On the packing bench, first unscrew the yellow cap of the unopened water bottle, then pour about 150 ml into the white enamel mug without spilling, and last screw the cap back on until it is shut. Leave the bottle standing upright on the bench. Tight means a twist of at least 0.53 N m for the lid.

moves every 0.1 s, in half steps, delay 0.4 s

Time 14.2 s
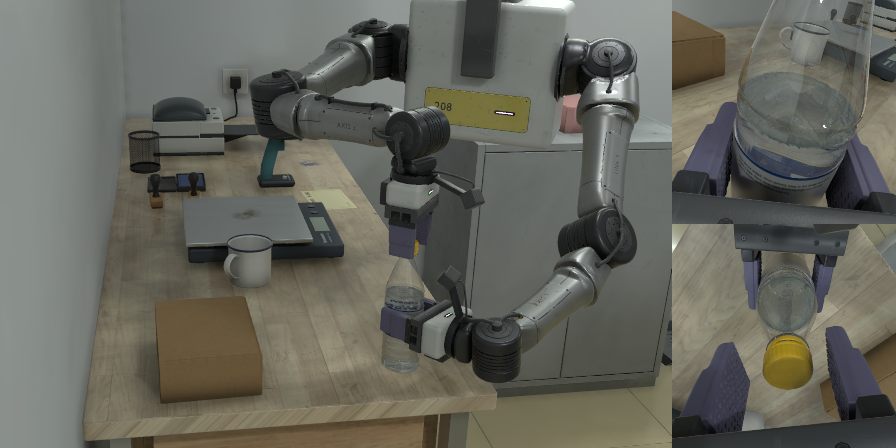C520 R534624561500600500458500409055e480583622 L530652563422500563563500578057e617632595

R500500500500500500497
hold
R500500500500500500497
hold
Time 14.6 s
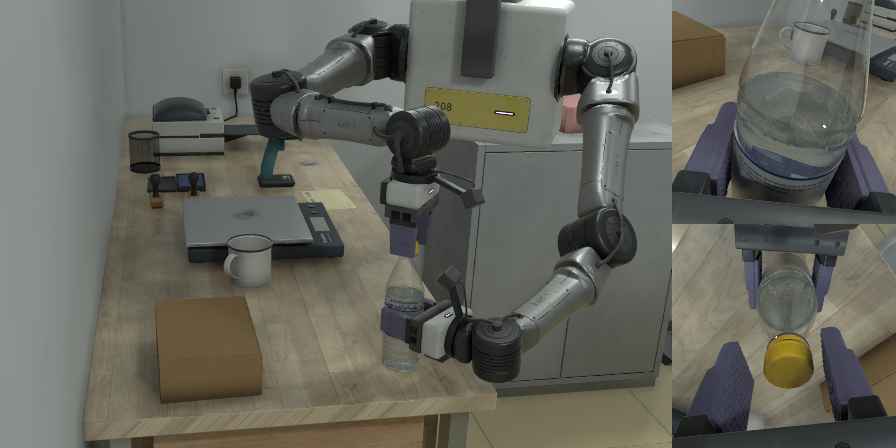C520 R534624561500600500458500409049e480583622 L530652563422500563563500578056e617632595

R500500500500500500497
hold
R500500500500500500497
hold
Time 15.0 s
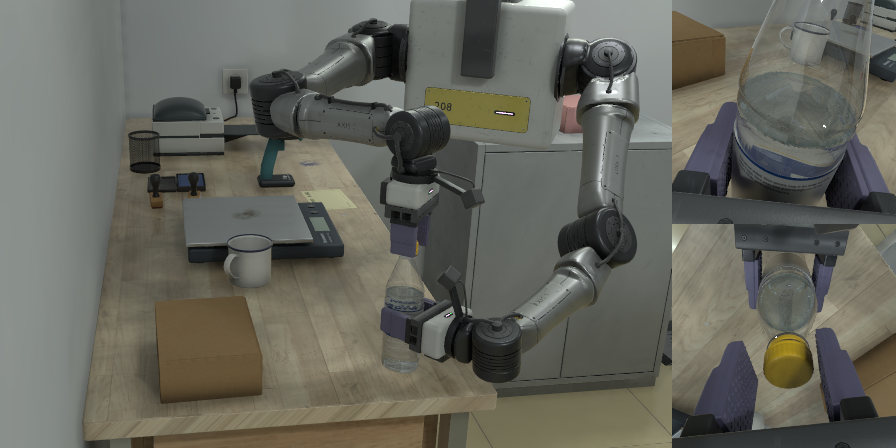C520 R534624561500600500458500409043e480583622 L530652563422500563563500578056e617632595

R500500500500500500497
hold
R500500500500500500497
hold
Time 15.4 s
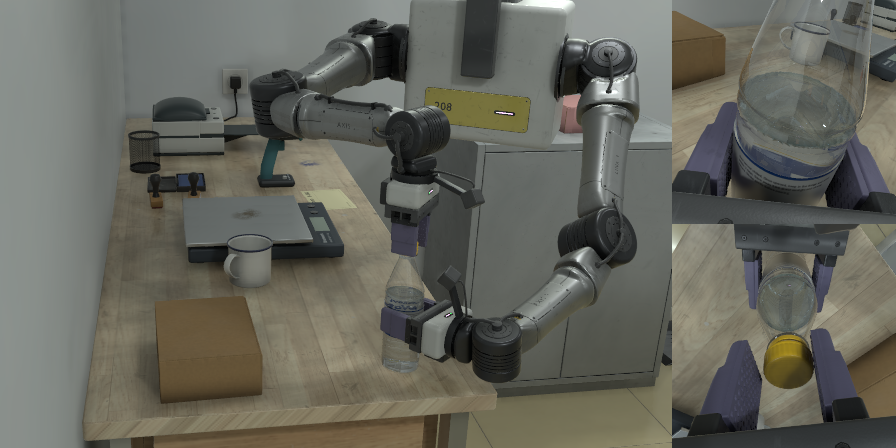C520 R534624561500600500458500409037e480583622 L530652563422500563563500578056e617632595

R501500502500500500497
L500500500500500500500
R499500502500500500497
hold
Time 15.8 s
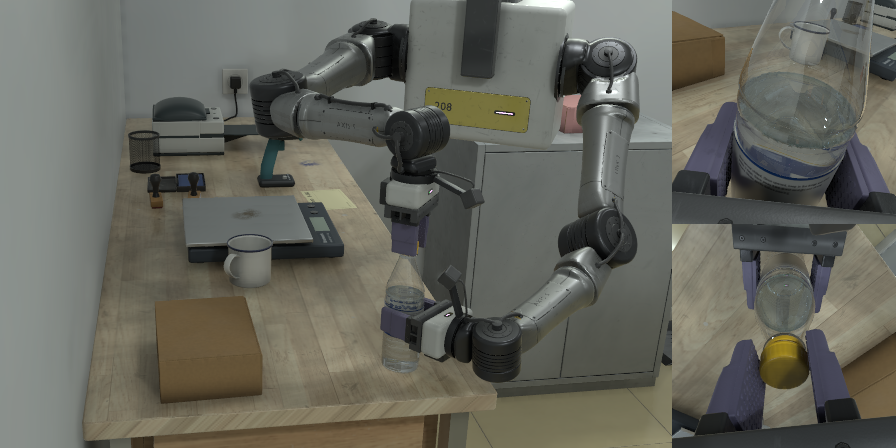C520 R534624561500600500458500409031e480583622 L530652563423500563563500577056e617632595

hold
R502500501501498498497
hold
R502500501500500500500
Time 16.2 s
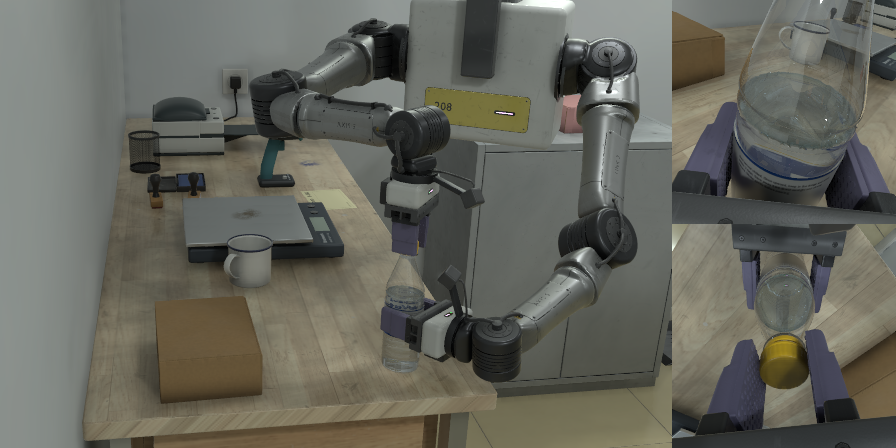C520 R534624561500600500458499409031e480583622 L530652563423500563563501577056e617632595

hold
hold
R499500502501490498493e496492501
R499500502501478498500
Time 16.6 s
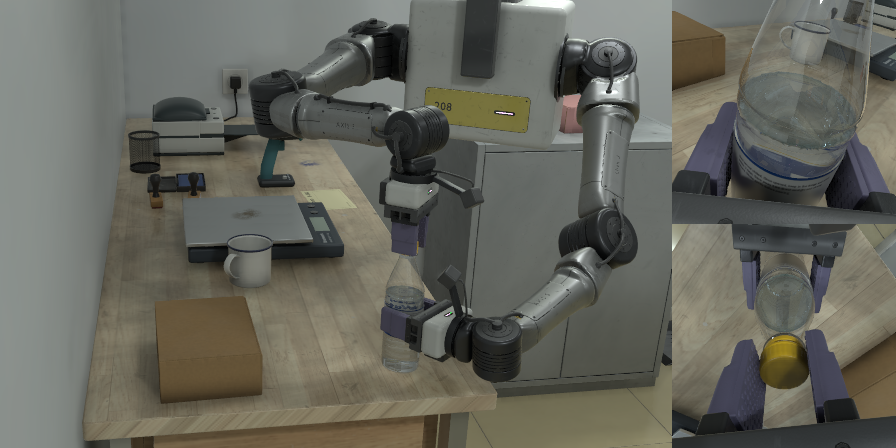C520 R534624561500600500458500409031e480583622 L530652563422500563563501578056e617632595

R502500501502456501500
R502500501502434501500
R501500502502406501500
R499498502501388498500
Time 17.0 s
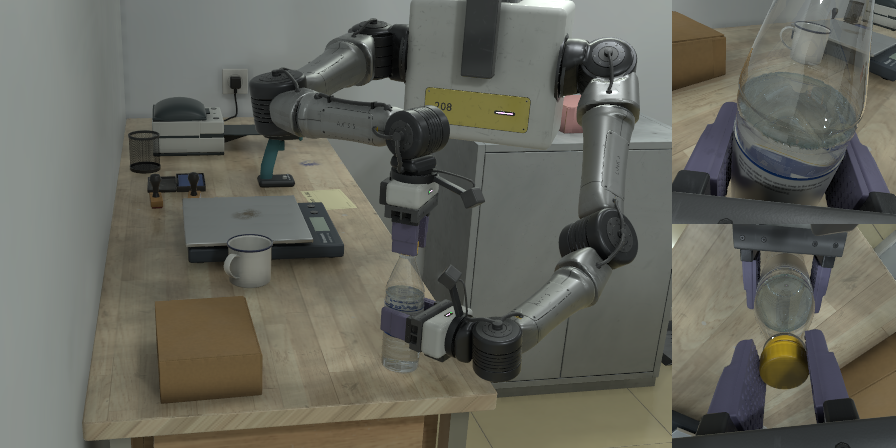C520 R534624561500600499461499408030e480583622 L530652563422501562562501578056e617632595

R501498502501380498500e498492499
R500498500502382501500 L500500500
R502498501502382501500
R502498501501382498500e498490499
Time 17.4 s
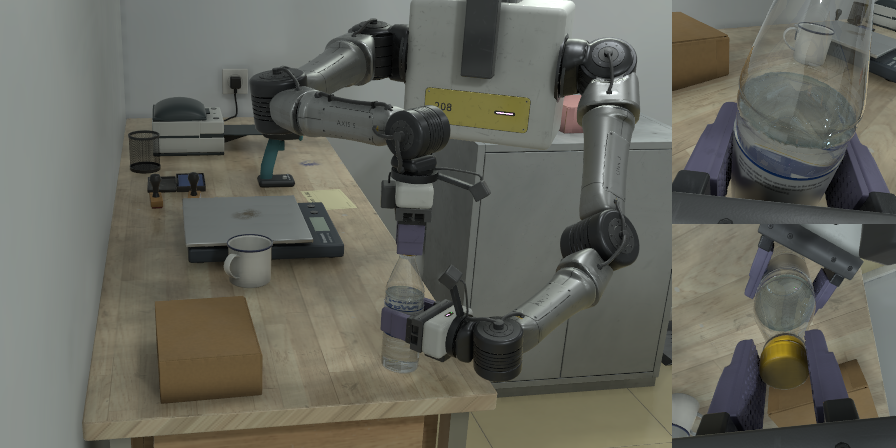C520 R534624561499600500508500400030e480582622 L530652563421500562562501579056e618633595

R500498500501382498500
R500498500501384498500
R502498501502384501500
R502498501500382500500
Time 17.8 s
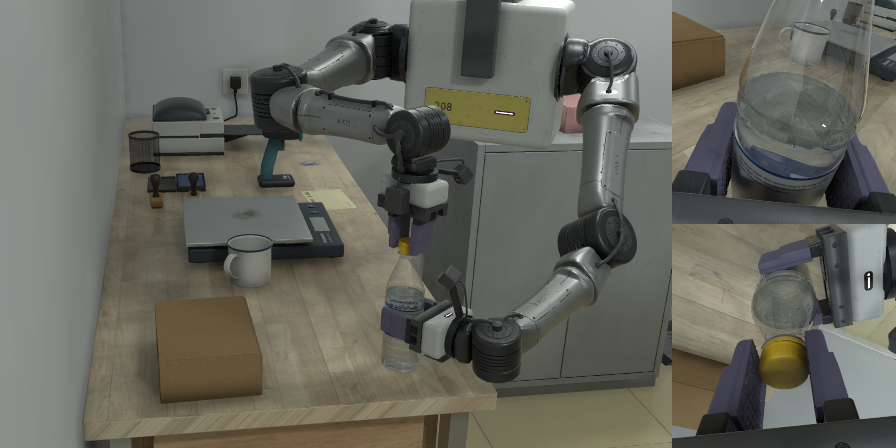C520 R534624561499600500579500439030e480581622 L530652563423500563563500577056e617632595

R502498501501382498500e501492498
R502498501502382499500
R502498501502384501500
R502498501502382501500
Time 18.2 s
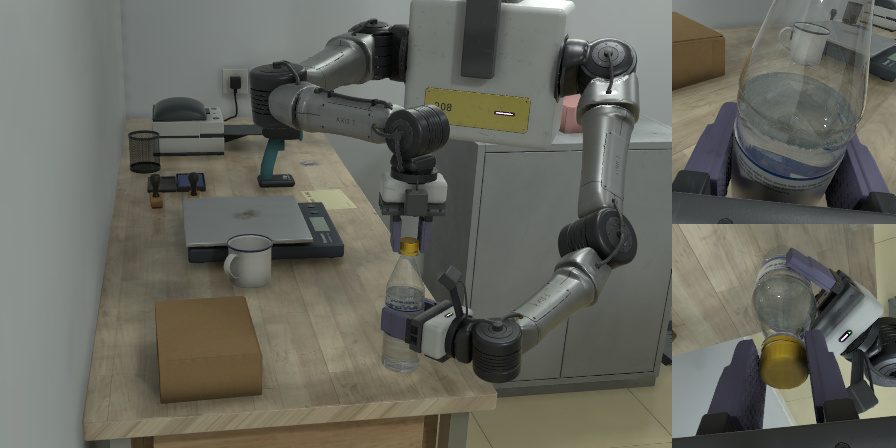C520 R534624561499600500599501517030e479579622 L530652563423500563563500577056e617632595

R502498501502382499500e500492500
R502498501502384499500
R502498501502384499500
R503498503502384499500
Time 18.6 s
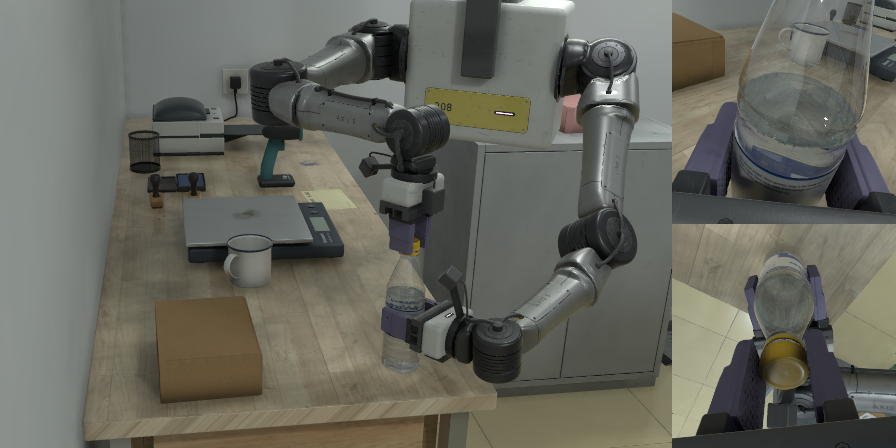C520 R534624561499600499555501584030e479578622 L530652563423499563563501577056e617632595

R501498502502382499500e500496500
R501498502502382499500
R502498501502384499500
R502496501502384501500e502496499
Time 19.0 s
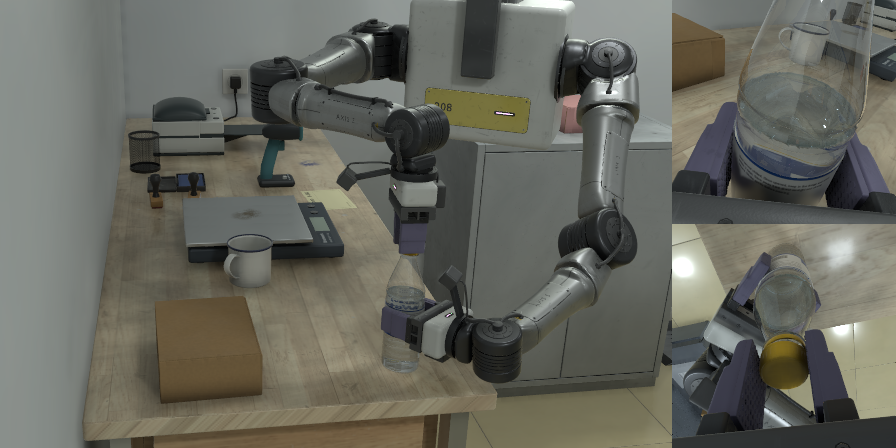C520 R534624560500600500476500597030e479578622 L530652563423499563563501577056e617633595

R501496502502384501500
R501496502502386499500e498490501
R502498501501400498500
R502498501500422500500
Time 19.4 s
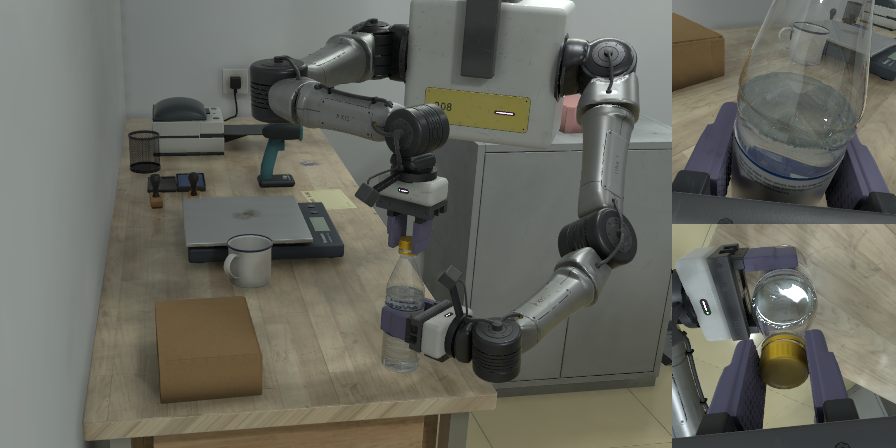C520 R534623560500600500412500548030e479577622 L530652563423500563563501577056e617632595

R500498500500456500500
hold
R498500499500498500500
hold
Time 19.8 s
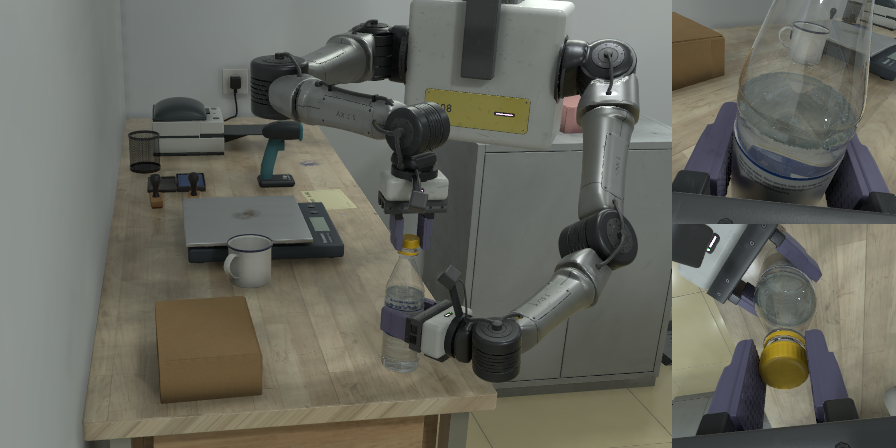C520 R534623561500600500403500476030e479576621 L530652563423500563563500577056e617633595

hold
R500496500
R500490500
R499474502
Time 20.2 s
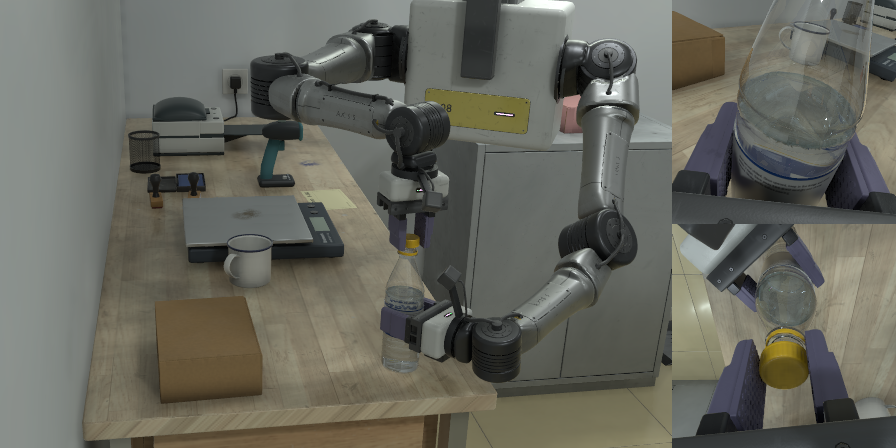C520 R534623561500600500407500464030e479576621 L530652563423500563563500577056e617633595

R492458506 L500498500
R467446523495500505500 L499492504502500499500
R442444541489500510500 L496484509505502497500
R421456556484502512500e418464553 L489476528508508492500
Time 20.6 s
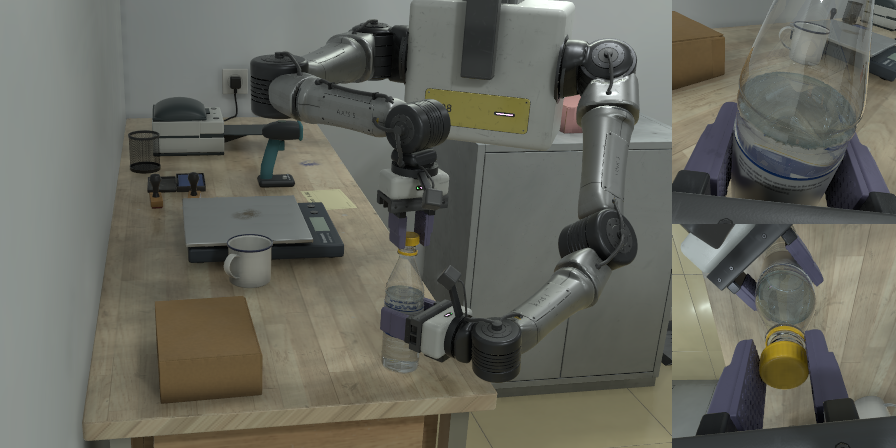C520 R534621561500600500407500464030e479575621 L530652563423500563563500577056e617633595

R414472562484502512500e413470564 L480474546513512489500
R409484565487502511500 L474476570519518484500
R408488567489502510500 L469484589521522481500
R408488567489502510500 L464486600520524478500
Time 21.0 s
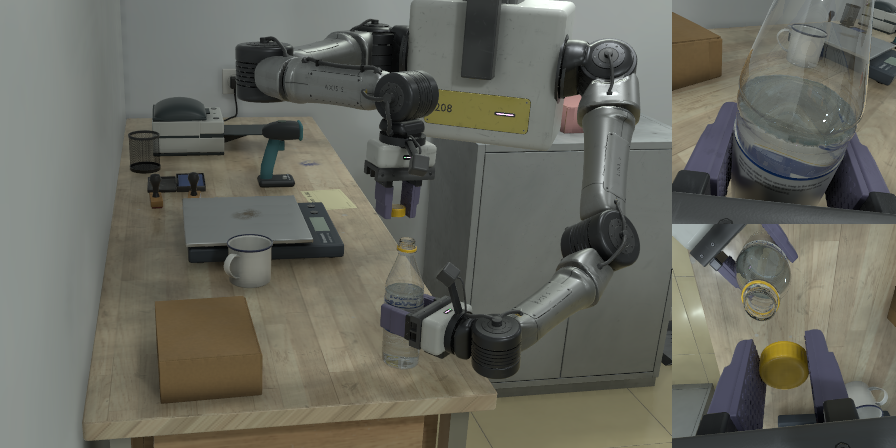C520 R526611567496600495407494464030e472570625 L530650564423500564564497577056e618633595

R410488568489500510500 L461492602520526478500
R411490566491500510500 L461496602519526476500
R408492567492500508500 L461498603519524476500
R410492568492502508500e443498601 L461500602517522473500
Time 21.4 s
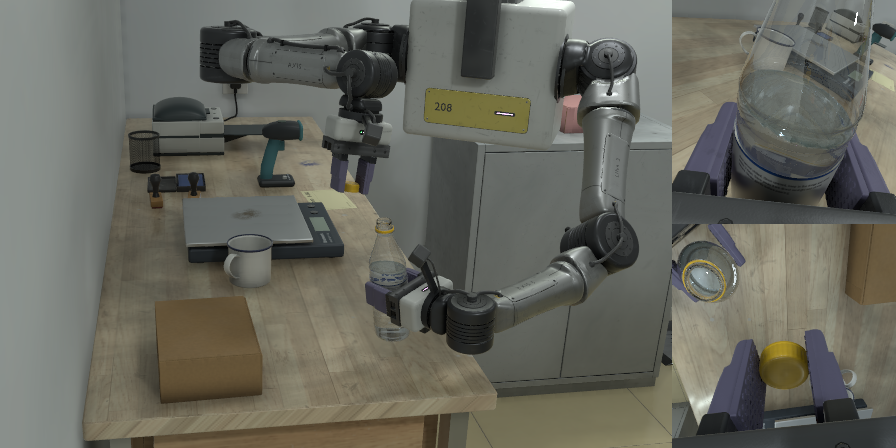C520 R508607580488598485407483467030e455566640 L524646580432500574572479566056e618635597

R410492568492502508500e447496608 L461502602517522473500
R411492566492502508500 L462504600516522471500
R410492568492500506500 L462506598514522471500
R410492568492500506500 L463506596514520469500
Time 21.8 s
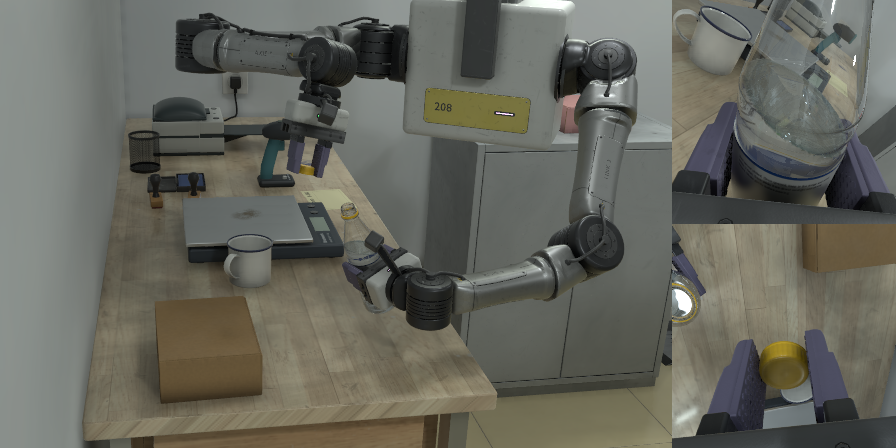C520 R489605594482596478408475468030e441565658 L516646601446500584577459549056e614637600

R413492566492500506500 L463506594514518469500
R420492560492500506500 L464508590513516466500
R433494551495500505500 L468510585511514466500
R451496537497502503500 L470510577511510464500
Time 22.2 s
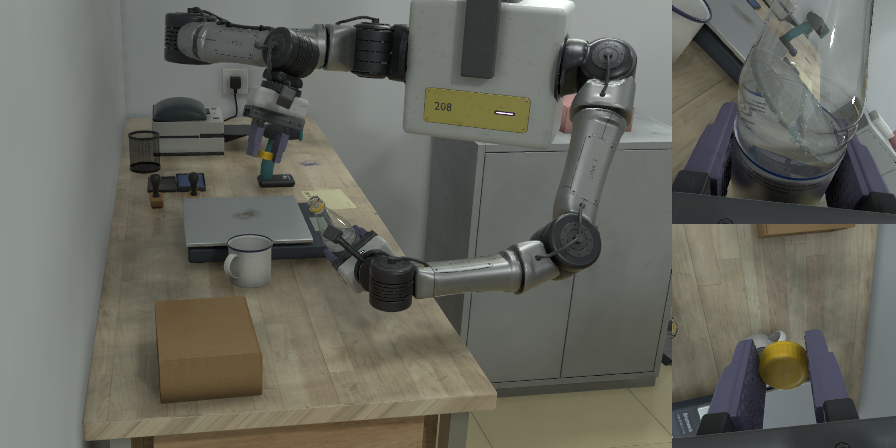C520 R471603608477593472410469471030e431566681 L509647621460500592572439532056e606639604

R470498521 L474510568511508466500
R487498509 L480508555510506470500
L484508539506502477500
L490504524505500483500
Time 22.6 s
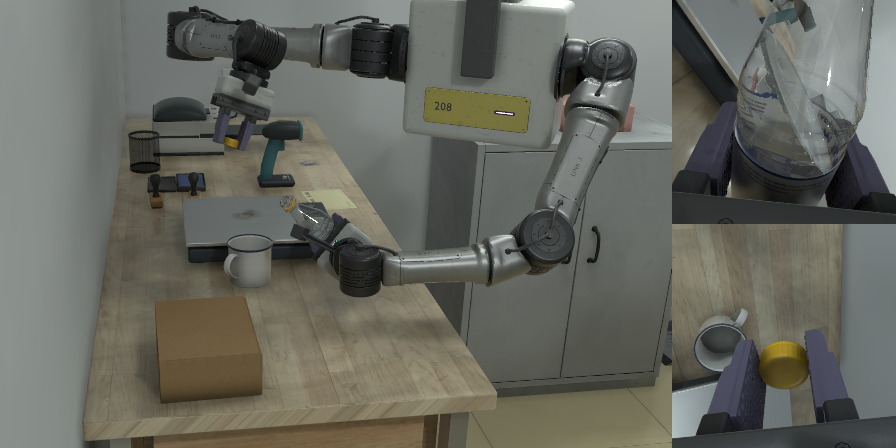C520 R456602620473591468411464472030e428568704 L502649640470500596558421518056e596639610

R501500498 L495502513503500490500
L497500505502500494500
L498500501501500498500
hold
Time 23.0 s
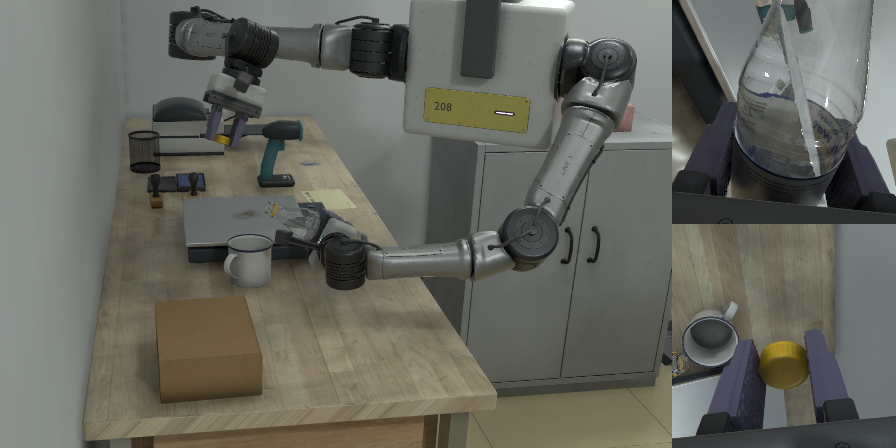C520 R453602622473591468411464473030e428569709 L498651650473500596542410512056e591639614

hold
L500498500503500490500
L502498501505500481500
L502498501508500469500
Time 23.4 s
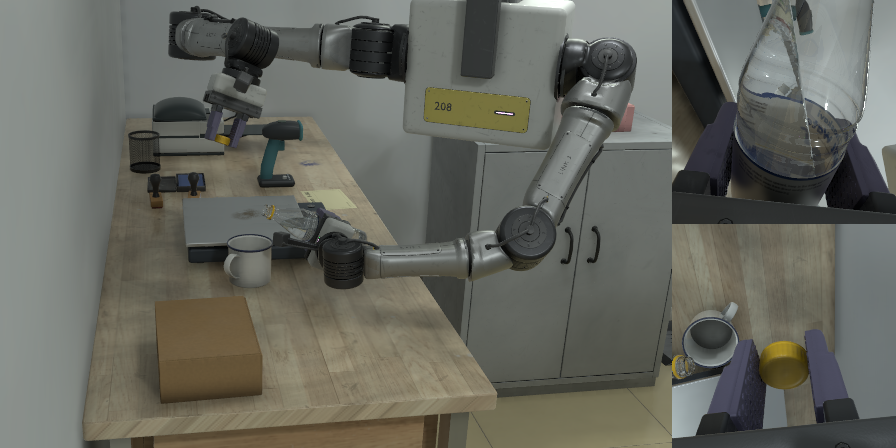C520 R453602622473591468411464473030e428569709 L497651652473500596538408511056e590639615

L502498499511500466500
L500496500509500473500
L498496499504500485500
L498494499503500488500
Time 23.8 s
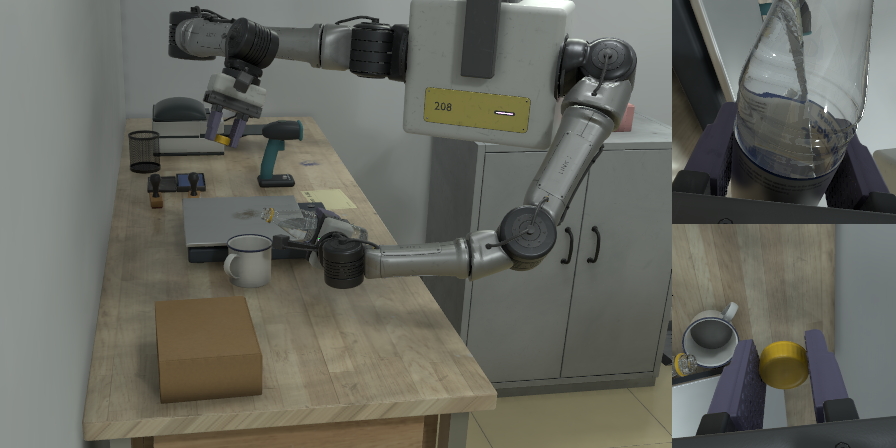C520 R453602622473591468411464473030e428569709 L497651652474501596530405509056e590639614

L500494500503500488500
L500494500503500490500
hold
L498496499501500498500
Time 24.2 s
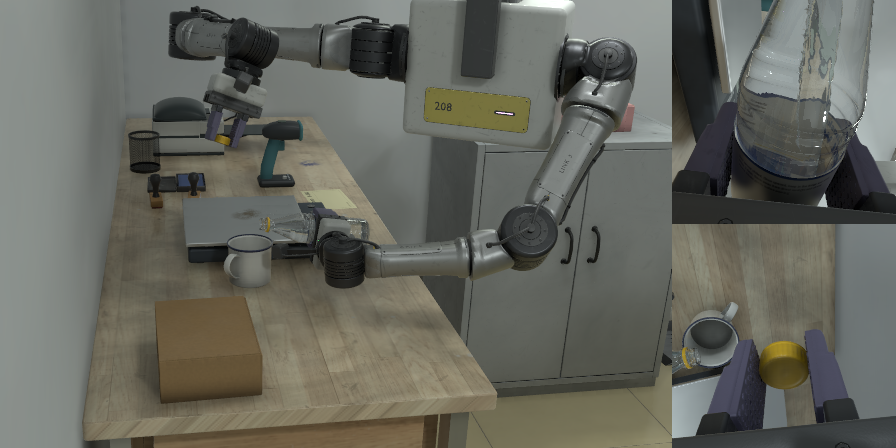C520 R453602622473591468411464473030e428569709 L498651652474500596514401504056e590638613

L500498500501500498500
L500498500501500496500
L500498500
hold
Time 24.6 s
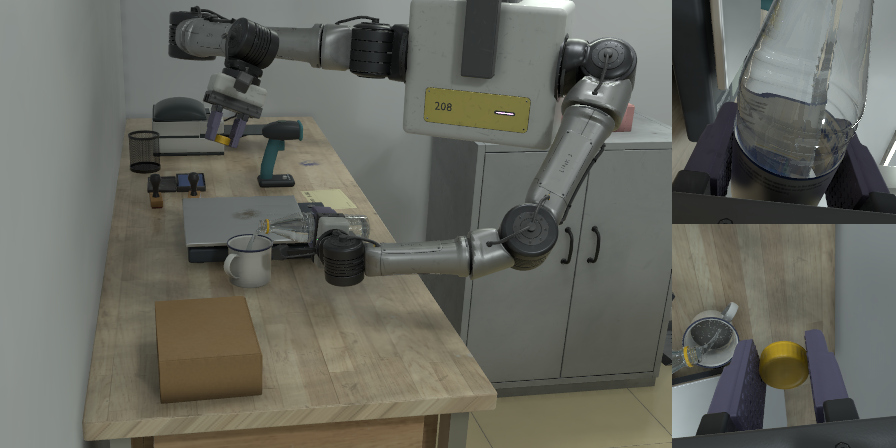C520 R453602622473591468411464473030e428569709 L498650652474501596508400503056e590638612

L498496499502500499500
hold
L500496500501500498500
L500498500501500498500
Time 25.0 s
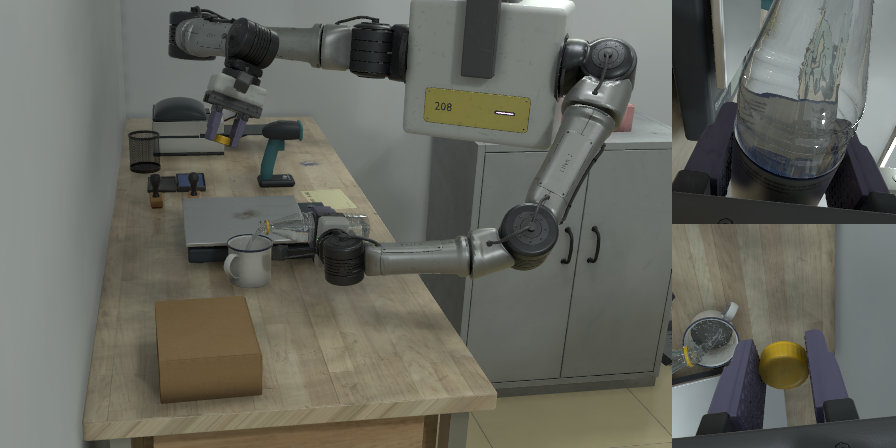C520 R453602622473591468411464473030e428569709 L498650652474501596506400502056e590637612

L500498500501500496500
L500498500
L500496500501500498500
L501498498501500498500
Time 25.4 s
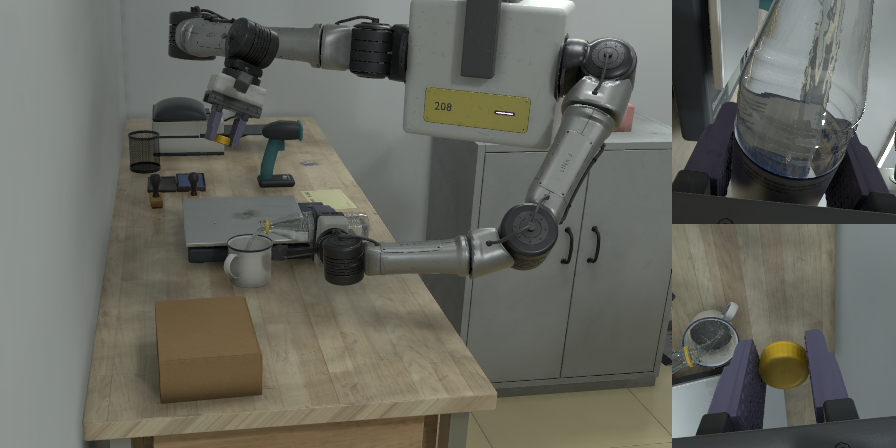C520 R453602622473591468411464473030e428569709 L497649652474500596505400502056e590637612

L498498499
L498498499501500498500
L500496500501500498500
L500496500501500496500
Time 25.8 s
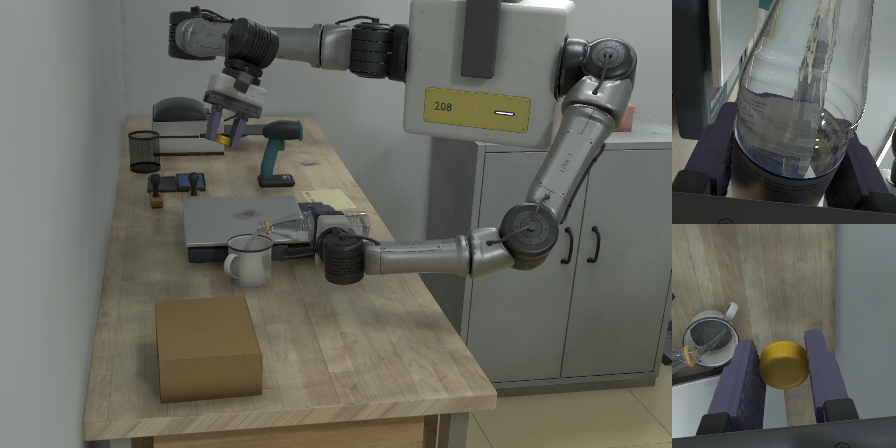C520 R453602622473591468411464473030e428569709 L497649652474500596504400501056e590637612

hold
L498498499501500498500
L500498500501500498500
L500496500
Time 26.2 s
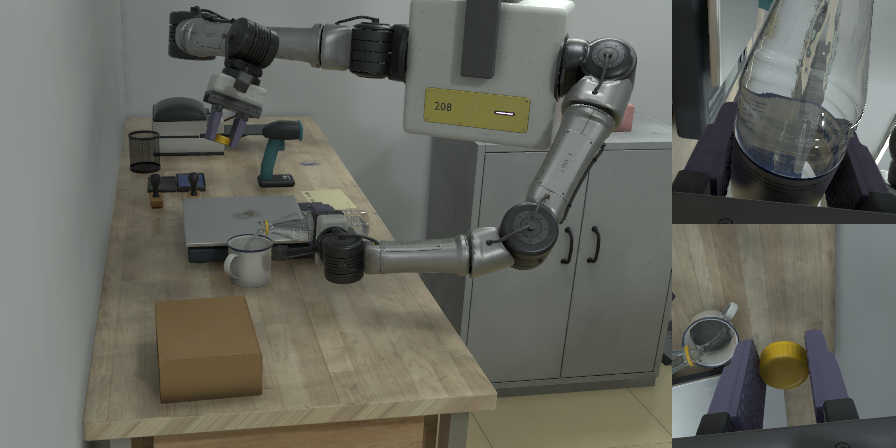C520 R453602622473591468411464473030e428569709 L497648652474500596502400501056e590637612

L500496500501500498500
L499498498501500498500
L498498499501500496500
L500498500
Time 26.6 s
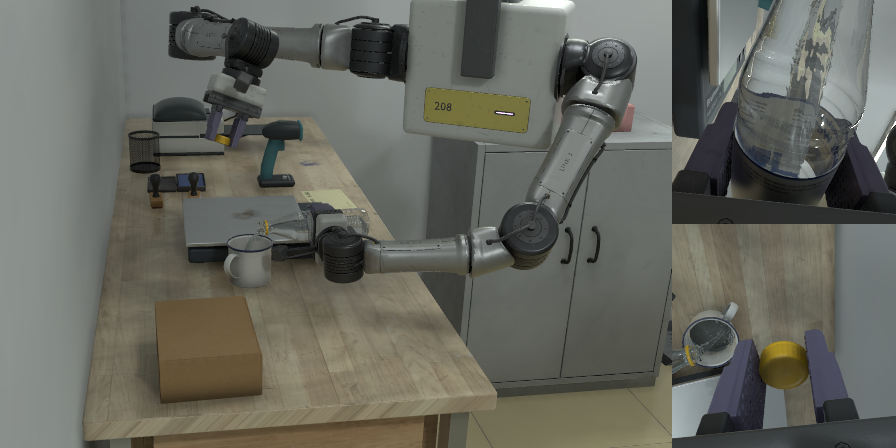C520 R453602622473591468411464473030e428569709 L497648652474500596500400500056e590637611

L500496500501500498500
L501498498501500498500
L500496500
L500498500501500498500
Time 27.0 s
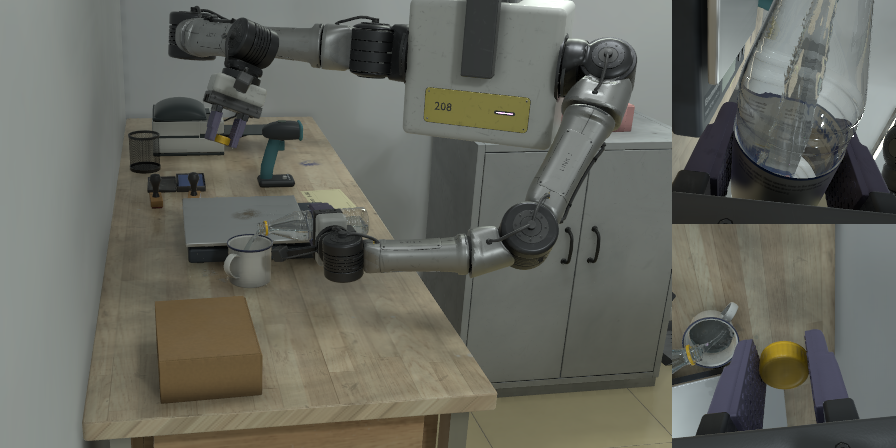C520 R453602622473591468411464473030e428569709 L497648652474500596498400500056e590636611

hold
L500508500497500512500
L502516501493500525500
L502518501491500533500
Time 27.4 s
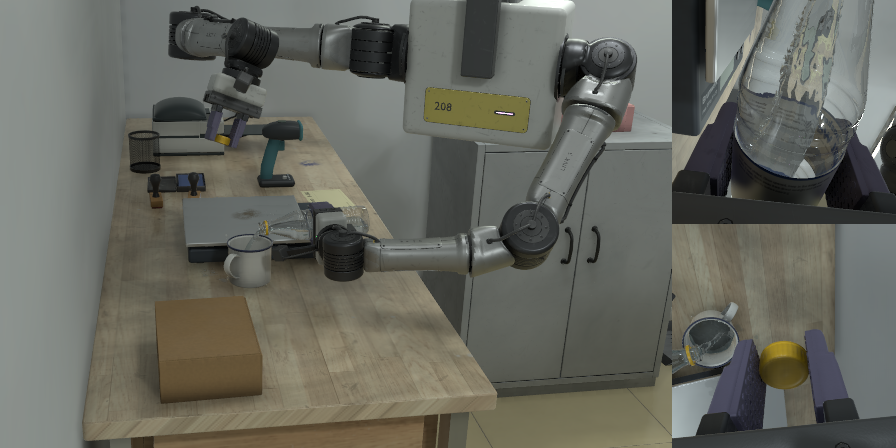C520 R453602622473591468411464473030e428569709 L497647652474500596497400500056e590636611

L502514501491500533500
L498508499491500533500
L494502498491500533500
L492498500491500535500
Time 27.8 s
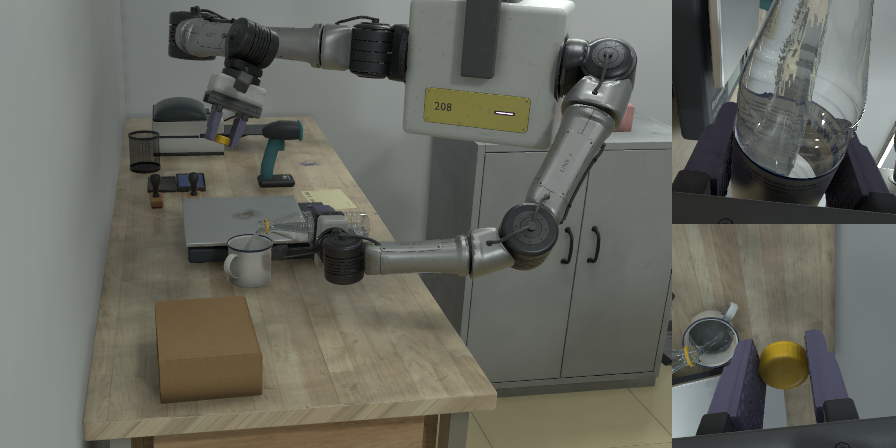C520 R453602622473591468411464473030e428569709 L497650651474500596508400503056e590637612

L490498499490500530500
L494500498493500519500
hold
hold
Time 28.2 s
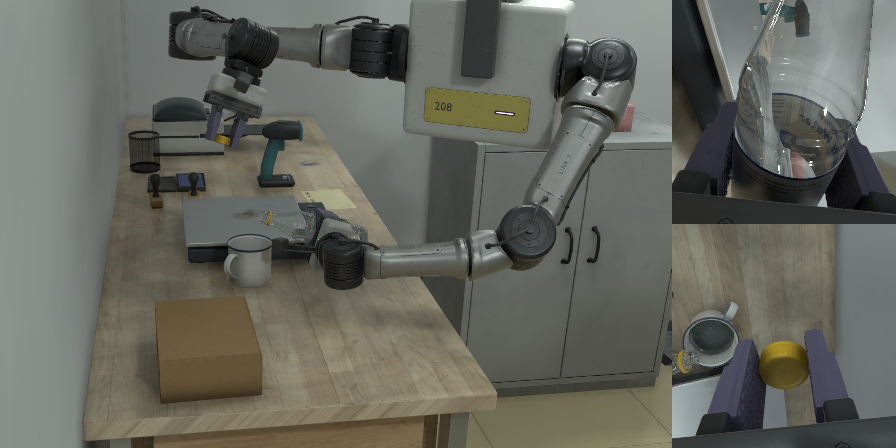C520 R453602622473591468411464473030e428569709 L497651651473500596531405509056e590639614

hold
hold
hold
hold
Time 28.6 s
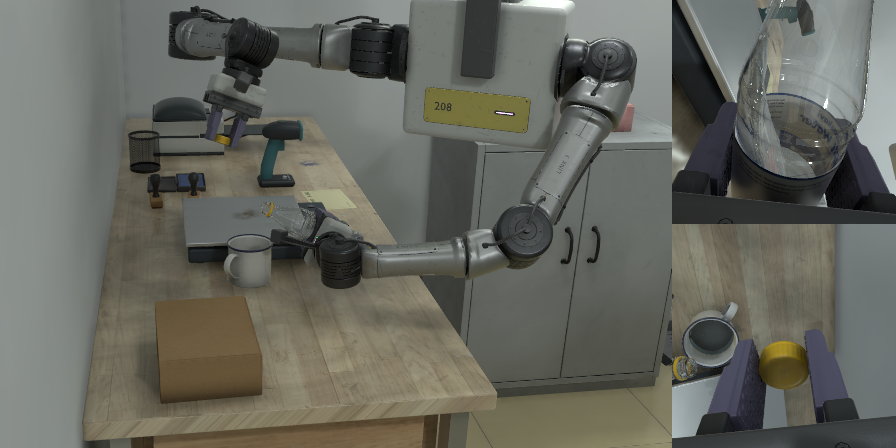C520 R453602622473591468411464473030e428569709 L496651651473501596543410512056e589639615

hold
hold
hold
hold
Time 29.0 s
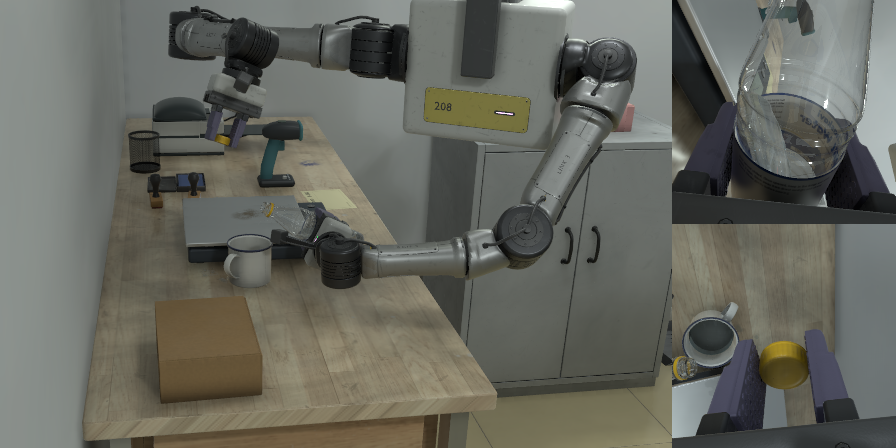C520 R453602622473591468411464473030e428569709 L496651651473501596542410512056e589639615

hold
hold
hold
hold
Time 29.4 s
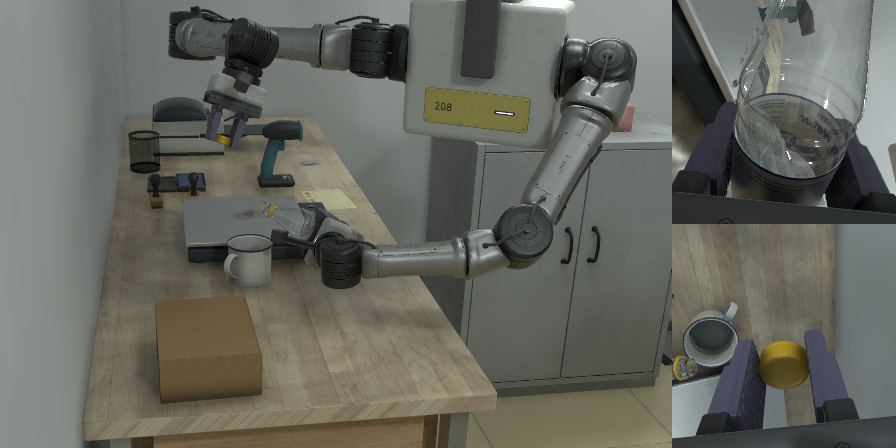C520 R453602622473591468411464473030e428569709 L496651651473501596542410512056e589639615

hold
hold
hold
hold
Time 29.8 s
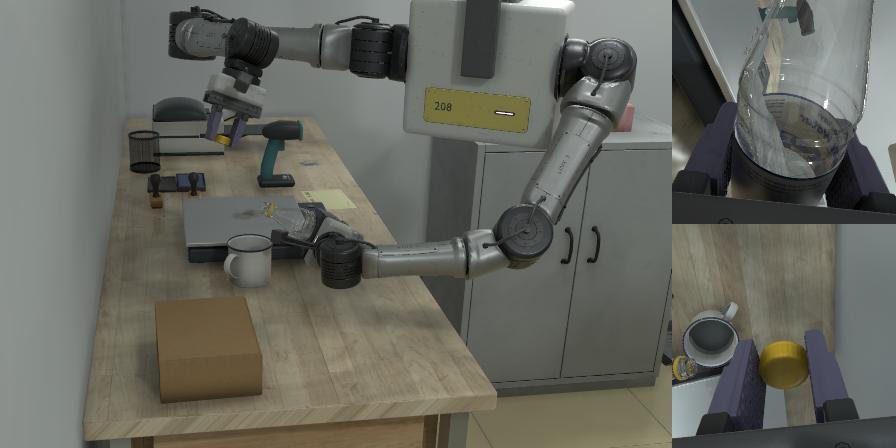C520 R453602622473591468411464473030e428569709 L496651651473501596542410512056e589639615

hold
hold
hold
hold
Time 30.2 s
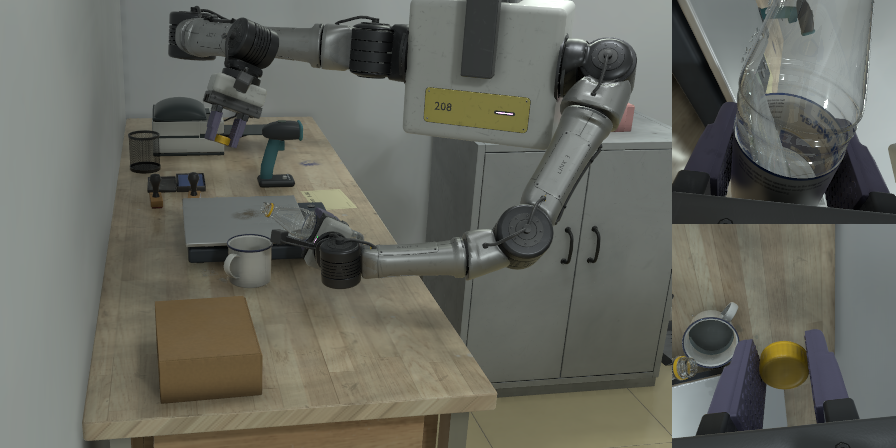C520 R453602622473591468411464473030e428569709 L496651651473501596542410512056e589639615

hold
hold
hold
hold
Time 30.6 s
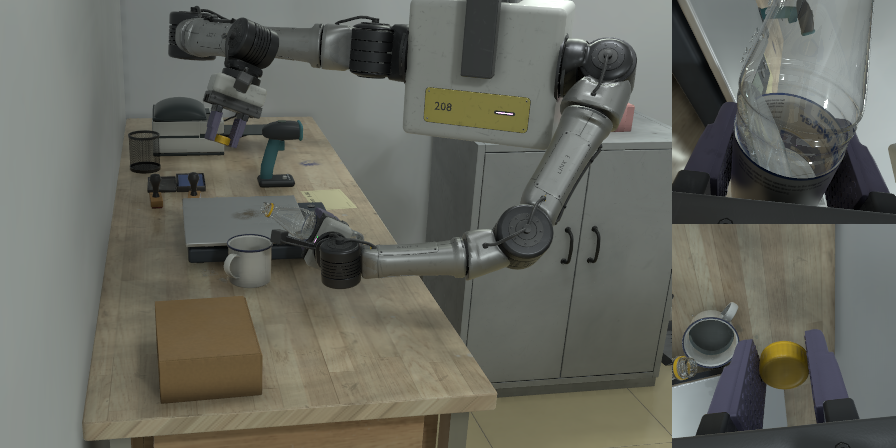C520 R453602622473591468411464473030e428569709 L496651651473501596542410512056e589639615

hold
hold
hold
hold
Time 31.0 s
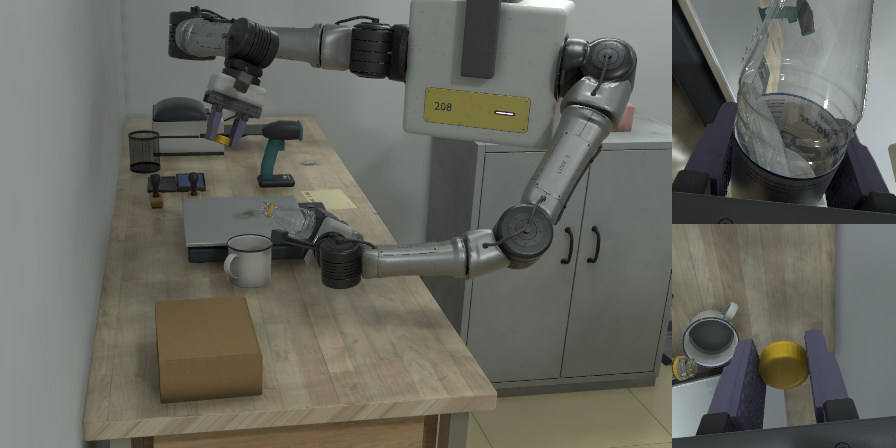C520 R453602622473591468411464473030e428569709 L496651651473501596542410512056e589639615

hold
hold
hold
hold
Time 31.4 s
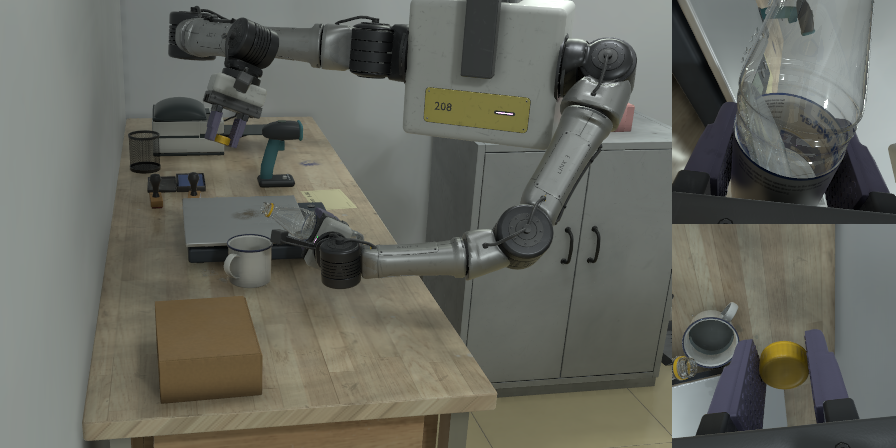C520 R453602622473591468411464473030e428569709 L496651651473501596542410512056e589639615

hold
hold
hold
hold
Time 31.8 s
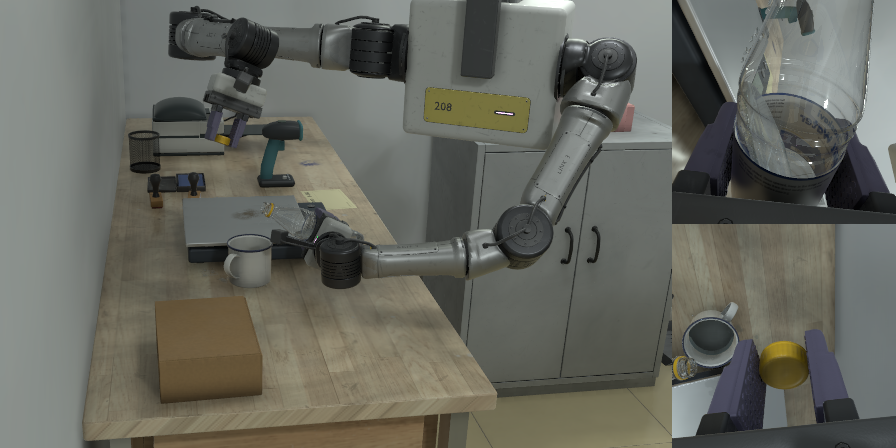C520 R453602622473591468411464473030e428569709 L496651651473501596542410512056e589639615

hold
hold
hold
hold
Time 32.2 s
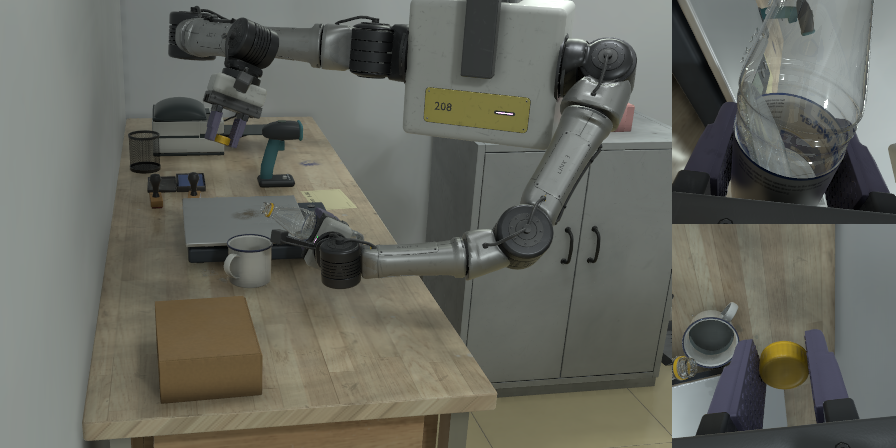C520 R453602622473591468411464473030e428569709 L496651651473501596542410512056e589639615

hold
hold
hold
hold
